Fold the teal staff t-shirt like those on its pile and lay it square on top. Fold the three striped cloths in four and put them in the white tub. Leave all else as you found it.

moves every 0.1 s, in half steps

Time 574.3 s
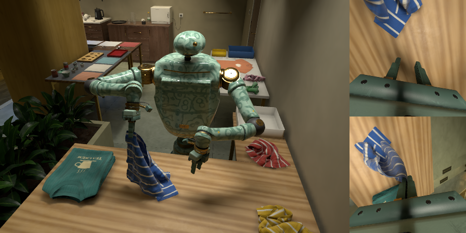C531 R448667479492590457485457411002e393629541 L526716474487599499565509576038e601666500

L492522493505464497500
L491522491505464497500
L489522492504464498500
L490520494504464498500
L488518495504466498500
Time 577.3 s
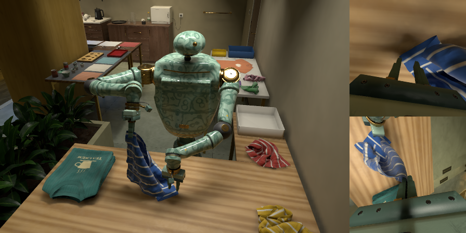C531 R448667479493590457485457411002e393629541 L498744470500600500406500534032e561674503

L500542500
L501534502
L501524502
L500516500
hold
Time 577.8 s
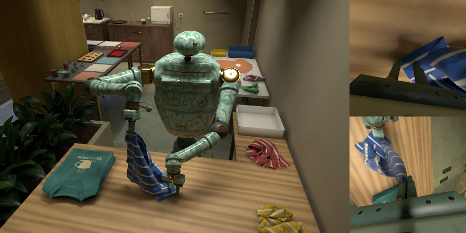C531 R448667479493590457485457411002e393629541 L498751470500600500406500534033e557676506

hold
hold
L499504503500500500490
L495502503500500500490
L493502504500500500494
L491502505500500500490
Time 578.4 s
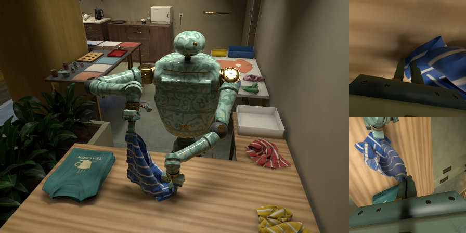C531 R448667479493590457485457411002e393629541 L497751470500600500406500534017e556676506

L489502506500500500492
L488502507500500500494
L491502505
L497502504501500502495
L499502503
